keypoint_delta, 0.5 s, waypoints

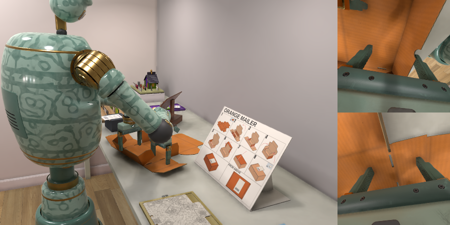R -23 642 1333, 1 100 1, 64 0 -77, 100. L -172 600 1378, 1 100 0, -76 1 -65, 96. Base. Camera 1456, 1 30 96, 100 -3 0

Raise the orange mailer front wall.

R498517498500500495496501504 L536530532487488488478509483 B500500500
